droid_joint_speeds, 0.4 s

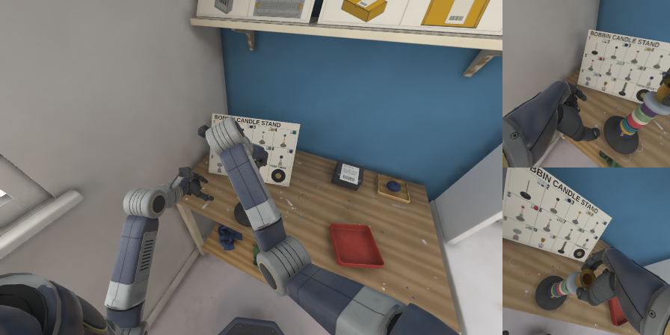R joints -42 57 3 70 -38 -106 50, 548 58 264, 0 1 -100, 89 -46 -1, 35, tips 15 22 124, 24 72 125, 6 73 125, -10 40 66, -21 39 59. L joints 65 16 -58 116 25 -72 44, 506 201 198, 30 -57 -77, -88 -48 0, 44, tips 15 -6 125, 15 -87 125, 6 -43 75, -10 -40 66, -21 -39 60. Torso joints 600. Base. Camera 115 10 705, 71 7 -70, 10 -100 0

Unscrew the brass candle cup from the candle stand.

[-0.03, 0.09, 0.01, -0.18, -0.10, -0.10, 0.28, 0.83, 0.002, 0.010, -0.003, -0.002, -0.004, 0.000, 0.000, -0.006, 0.000, 0.000, 0.000, -0.003, 0.000, 0.000, 0.000, 0.00, 0.00, 0.00, 0.00, 0.00, 0.00, 0.00, 0.55, 0.000, 0.000, 0.000, 0.000, 0.000, 0.000, 0.000, 0.000, 0.000, 0.000, 0.000, 0.000, 0.000, 0.000, 0.000, 0.000, 0.000, 0.000, 0.000]
